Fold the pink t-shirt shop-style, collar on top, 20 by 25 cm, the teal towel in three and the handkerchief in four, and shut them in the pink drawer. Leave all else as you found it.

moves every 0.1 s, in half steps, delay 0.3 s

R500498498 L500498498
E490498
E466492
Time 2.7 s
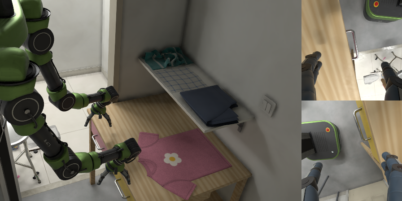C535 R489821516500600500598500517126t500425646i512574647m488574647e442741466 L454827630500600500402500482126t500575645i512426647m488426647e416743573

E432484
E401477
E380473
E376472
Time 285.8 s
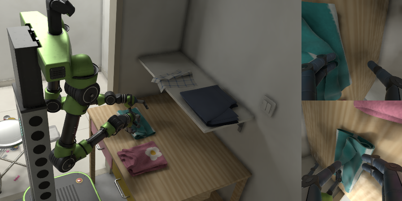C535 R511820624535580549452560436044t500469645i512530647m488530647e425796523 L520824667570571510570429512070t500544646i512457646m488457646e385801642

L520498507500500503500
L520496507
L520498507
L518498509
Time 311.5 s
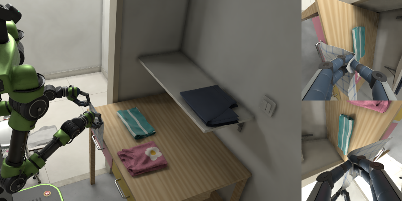C535 R460795597544563564465578448000t500495646i512503647m488505647e376795487 L437795640572565523563424516000t500503644i512496647m488497646e306791598

hold
hold
R509508504 L509508504
R520516510500502500500 L519516512
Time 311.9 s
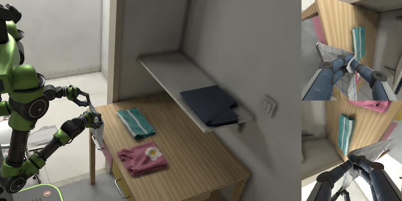C535 R460795597544563564465578448000t500495646i512503647m488505647e376795487 L437795640572565523563424516000t500503644i512496647m488497646e306791598

R529524515502504501500 L529524517500498500500
R535526517500506500500 L533526520
R537528518500506500500 L537528521500496500500
R538530519500506500500 L537530521
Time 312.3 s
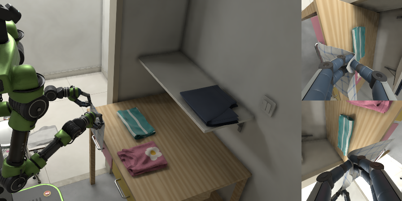C535 R462797598544563564465578448000t500495646i512503647m488505647e377795489 L439797642573565523563424516000t500503644i512496647m488497646e308792598

R541530519499506502500 L540530520
R544532521 L542530524500498500500
R546532522499506502500 L543532526
R547532524t500514493i500488495m500489495 L546532525499496502500
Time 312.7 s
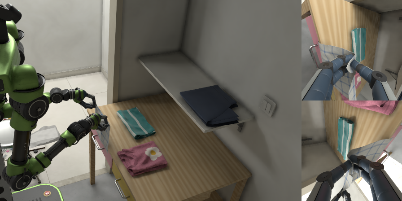C535 R469802602546563563462578450000t500495646i512503647m488505647e381797493 L446802645572565524563424517000t500503644i512496647m488497646e314795600

R549530525500506500500t500516492i500486494m500487494 L548530526
R550530523499506502500t500518490i500485492m500485493 L549530528
R550532523499506502500t500520489i500483491m500484492 L549532528500498500500
R552530524499506502500t500523487i500481490m500482491 L549532528
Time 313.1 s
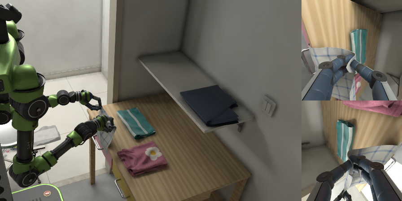C535 R477808607547564561460577450000t500495646i512503647m488504647e386799500 L455808650571566525563425519000t500503644i512496647m488497646e323798602

R553530526497506500500t500524485i500480489m500481490 L551530529500496503500
R553528526t500524485 L551528529
R552526524499504502500 L549526528
R550522523499506502500 L548522526499498502500
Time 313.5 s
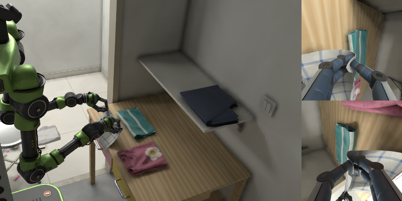C535 R487814612548565559458576451000t500496645i512503647m488504647e392801507 L464815655571566525563425519000t500503644i512496647m488497646e332800606

R547518524 L548518526
R546514522499504502500 L546514525500498500500
R544512521499504502500 L543512526
R545510520 L540510523500498500500
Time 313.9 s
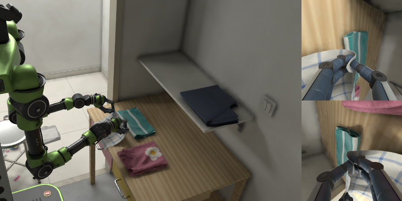C535 R497819617549566557455575452000t500496645i512502647m488504647e399801515 L474819660570567526564426521000t500503644i512496647m488497646e342801610

R541508519498504499500 L539508522
R539508518498504499500 L537506521500498500500
R535506517500504500500 L533504520
R533504516500504500500 L529504517500498500500
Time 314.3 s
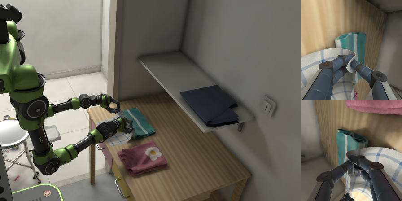C535 R505822621550566556454575452000t500496645i512502647m488504647e406801521 L482822665569567526564426521000t500503644i512496647m488497646e351801613

R529502512 L528502516
R526500509 L525500514
R516500505 L514500508
L505498504
